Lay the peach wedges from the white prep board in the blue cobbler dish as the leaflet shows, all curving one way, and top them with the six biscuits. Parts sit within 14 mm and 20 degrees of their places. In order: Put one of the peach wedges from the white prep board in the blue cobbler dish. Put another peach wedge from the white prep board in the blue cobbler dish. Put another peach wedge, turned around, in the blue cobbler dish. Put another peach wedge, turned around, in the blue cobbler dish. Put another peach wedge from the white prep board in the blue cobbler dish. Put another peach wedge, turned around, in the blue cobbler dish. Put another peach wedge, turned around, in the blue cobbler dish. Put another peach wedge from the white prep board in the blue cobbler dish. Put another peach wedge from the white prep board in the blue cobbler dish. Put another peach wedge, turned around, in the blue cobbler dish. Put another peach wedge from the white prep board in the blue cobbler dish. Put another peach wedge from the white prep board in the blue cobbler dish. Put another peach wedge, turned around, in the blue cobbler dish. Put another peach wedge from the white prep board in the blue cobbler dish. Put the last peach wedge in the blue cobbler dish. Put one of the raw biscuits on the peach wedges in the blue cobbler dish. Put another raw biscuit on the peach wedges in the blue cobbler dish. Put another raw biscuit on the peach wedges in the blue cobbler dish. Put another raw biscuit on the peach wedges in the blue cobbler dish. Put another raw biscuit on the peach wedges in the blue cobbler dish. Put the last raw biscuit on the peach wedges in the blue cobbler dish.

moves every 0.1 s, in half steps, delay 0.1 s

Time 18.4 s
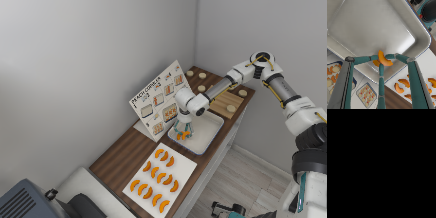C551 R519739394500600500462500408025t500482698i518510700m485509699e605648422

R498532499500492500500
R498542499500490500500
R498540499
R499532498
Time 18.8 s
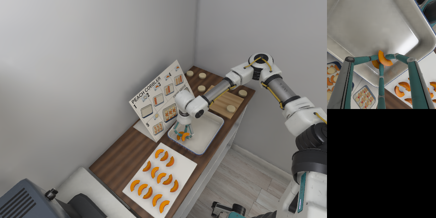C551 R519744395500600500465500406025t500482698i518510699m485509699e604650422

R501520498
R501512498t500501500
hold
Ri492497498
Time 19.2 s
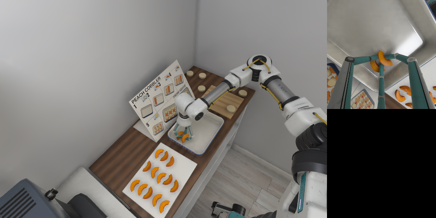C551 R519748395500600500466500406025t500482699i518510699m485509699e603652422

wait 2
Rt500501500i496498499m502500499
Rt500499500i499500500m501500500
Ri501501500m499501500
Rt500498500i502501500m499501500
